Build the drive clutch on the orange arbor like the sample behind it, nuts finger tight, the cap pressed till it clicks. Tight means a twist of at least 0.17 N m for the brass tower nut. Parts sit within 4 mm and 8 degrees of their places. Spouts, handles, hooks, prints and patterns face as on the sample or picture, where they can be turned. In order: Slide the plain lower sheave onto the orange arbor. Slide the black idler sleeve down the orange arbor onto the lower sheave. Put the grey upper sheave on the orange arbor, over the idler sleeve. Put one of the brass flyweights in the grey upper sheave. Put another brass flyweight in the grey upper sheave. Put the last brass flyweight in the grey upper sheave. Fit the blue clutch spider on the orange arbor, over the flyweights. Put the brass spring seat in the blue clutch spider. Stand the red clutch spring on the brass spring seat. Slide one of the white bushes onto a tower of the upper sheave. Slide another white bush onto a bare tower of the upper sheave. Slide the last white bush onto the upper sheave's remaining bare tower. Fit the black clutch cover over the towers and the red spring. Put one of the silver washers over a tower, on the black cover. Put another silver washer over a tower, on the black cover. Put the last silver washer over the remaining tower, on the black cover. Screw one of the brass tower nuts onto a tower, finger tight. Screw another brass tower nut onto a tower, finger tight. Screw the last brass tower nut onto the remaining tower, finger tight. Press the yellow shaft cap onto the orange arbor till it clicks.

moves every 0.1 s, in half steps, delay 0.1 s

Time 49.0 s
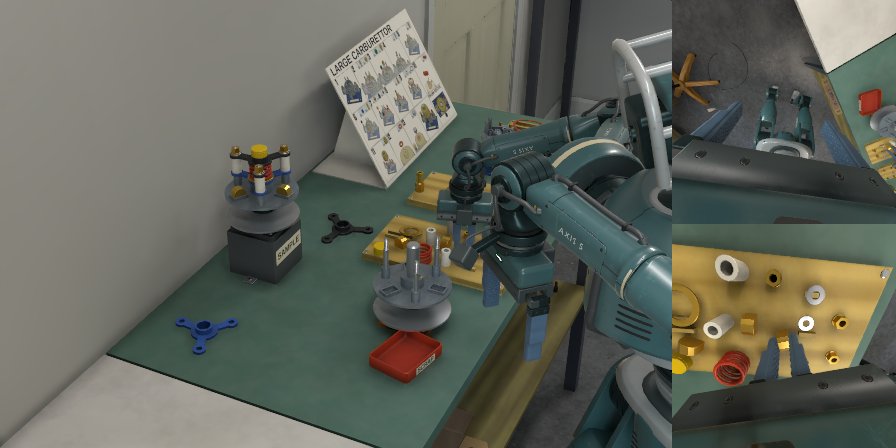C531 R558789703500600501599500486015e629710688 L552702520501600500469500595110e594659458

R492444490500498500500e506486499
R481430477500496500500e500490500
R465438457498494499500
R448454440498490499500
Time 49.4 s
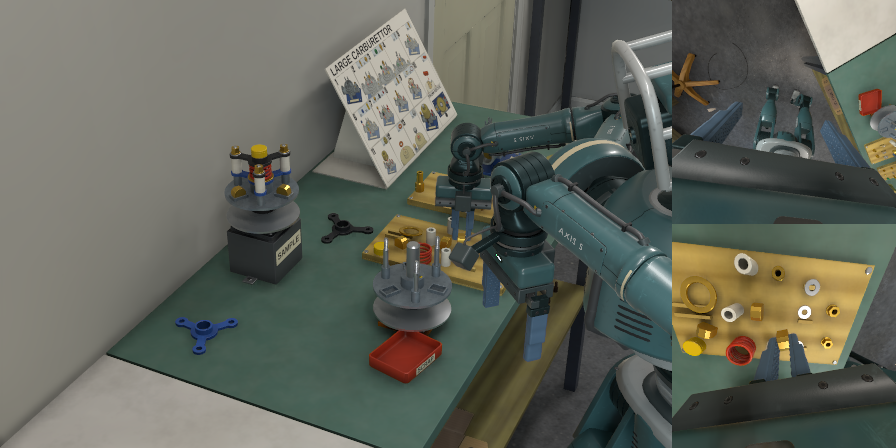C531 R555776699499600501599501488015e628708688 L552702520500600500469500595110e594658458

R440468430500488500500e447498521
R439470427500488500500e442502521
R441470428500488500500e436504519
R440472430499488502500e428502517
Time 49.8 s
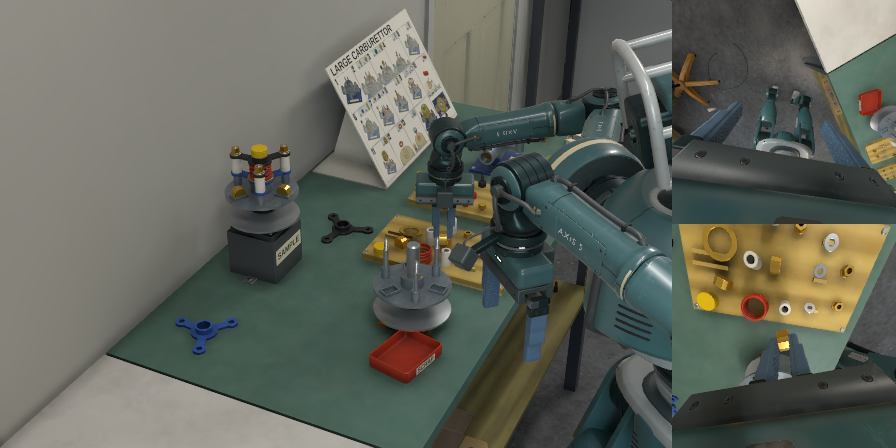C531 R542769684500600501600500496015e616707693 L552702519501600500469500595110e594659458

R442476431499488502500
R444478435500488500500
R458490450500492500500
R474504470500496500500
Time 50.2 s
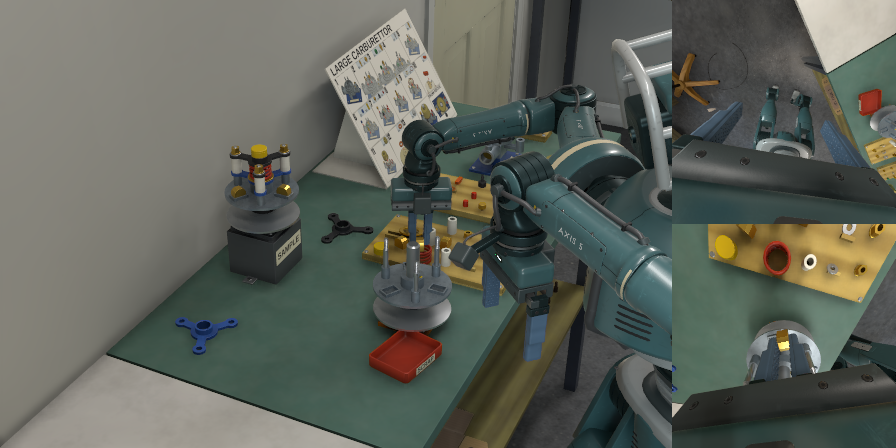C531 R530764670499600501600501505015e600707695 L552702519501600500469500595110e594659458

R490506486499498502500
R496502495
hold
hold
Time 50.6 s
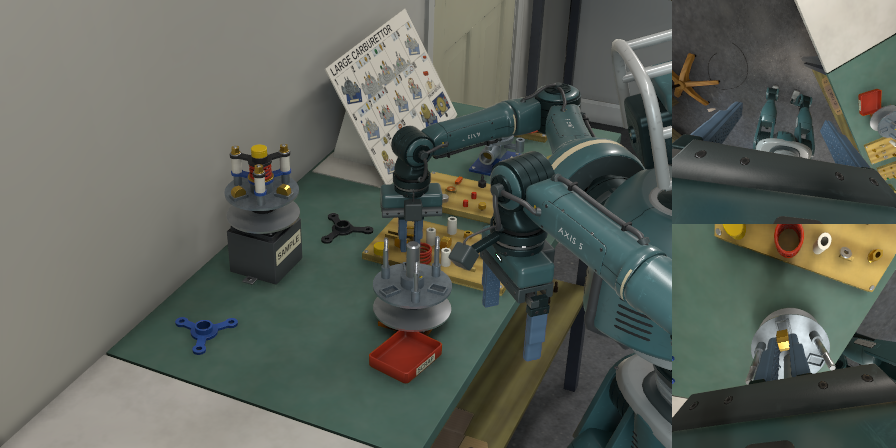C531 R528765667499600500600501506015e598706695 L552702520501600500469500595110e594659458

R499514502
R501528503
R502530501
R500524500
